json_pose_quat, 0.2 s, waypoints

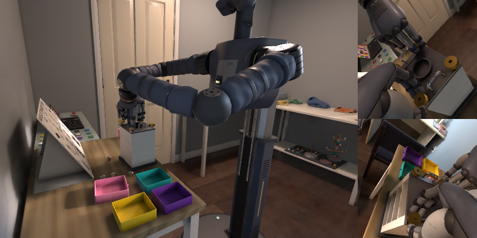R 428 -220 193, 0 -1 -100, 12 99 -1, 18, tips 15 31 124, 24 63 125, 6 64 125, -10 42 57, -22 41 51. L 493 -86 192, 0 1 -100, 12 99 1, 18, tips 15 -30 124, 23 -64 125, 6 -63 124, -10 -41 57, -22 -41 52. Base. Camera 649 680 437, -41 -87 -26, -91 42 3
{"right": {"position": [0.428, -0.220, 0.193], "rotation": [0.001, 0.061, 0.998, -0.004], "gripper": 0.018, "thumb": [0.015, 0.031, 0.124], "index": [0.024, 0.063, 0.125], "middle": [0.006, 0.064, 0.125], "ring": [-0.010, 0.042, 0.057], "little": [-0.022, 0.041, 0.051]}, "left": {"position": [0.493, -0.086, 0.192], "rotation": [0.000, -0.058, -0.998, -0.003], "gripper": 0.018, "thumb": [0.015, -0.030, 0.124], "index": [0.023, -0.064, 0.125], "middle": [0.006, -0.063, 0.124], "ring": [-0.010, -0.041, 0.057], "little": [-0.022, -0.041, 0.052]}, "base": [0.000, 0.000, 0.000]}

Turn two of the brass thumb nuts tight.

{"right": {"position": [0.428, -0.220, 0.194], "rotation": [-0.001, 0.190, 0.982, 0.000], "gripper": 0.004, "thumb": [0.015, 0.033, 0.124], "index": [0.024, 0.062, 0.125], "middle": [0.006, 0.063, 0.125], "ring": [-0.010, 0.042, 0.056], "little": [-0.022, 0.040, 0.051]}, "left": {"position": [0.493, -0.087, 0.192], "rotation": [-0.001, -0.188, -0.982, 0.001], "gripper": 0.004, "thumb": [0.015, -0.032, 0.124], "index": [0.023, -0.063, 0.125], "middle": [0.006, -0.062, 0.124], "little": [-0.021, -0.041, 0.052]}}
